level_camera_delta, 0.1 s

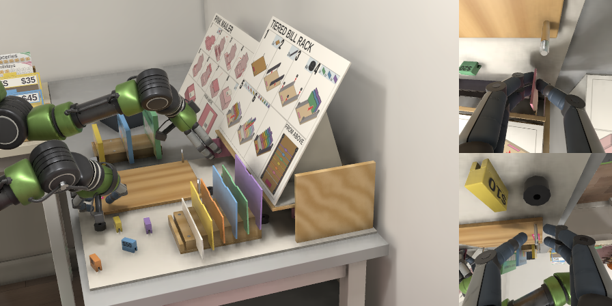R -311 649 1233, -18 72 67, -97 0 -26, 25, tips 0 -22 145, 12 20 147, -12 20 147. L -74 650 1473, 57 82 2, -13 6 99, 0, tips 0 7 144, 12 -8 146, -12 -6 146. Base. Camera 691, -2 41 91, 100 5 0

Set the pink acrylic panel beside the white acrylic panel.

R500500500500500500494t500504500i500496500m500495500 L500500500500500500501t500476486i500523487m500525485 B500500500
